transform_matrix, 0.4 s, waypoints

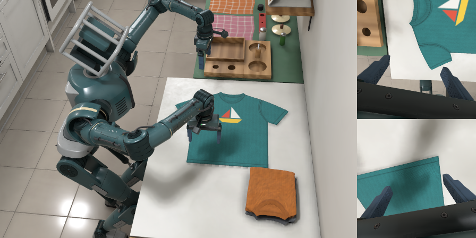R 480 -155 930, 1 0 -100, -100 0 -1, 101. L 442 244 1018, 0 0 -100, -17 -99 0, 101. Base. Camera 603 -1290 2177, -14 70 -70, 99 14 -5
right matrix: 0.004 -1.000 0.008 0.480 -1.000 -0.004 0.000 -0.155 0.000 -0.008 -1.000 0.930; gripper: 0.101
left matrix: 0.985 -0.173 -0.001 0.442 -0.173 -0.985 0.000 0.244 -0.001 0.000 -1.000 1.018; gripper: 0.101
base: 0.000 0.000 0.000

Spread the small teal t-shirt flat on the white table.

right matrix: 0.003 -1.000 0.009 0.480 -1.000 -0.003 0.000 -0.155 0.000 -0.009 -1.000 0.917; gripper: 0.093
left matrix: 0.920 -0.392 -0.002 0.447 -0.392 -0.920 0.001 0.243 -0.002 0.000 -1.000 0.990; gripper: 0.092
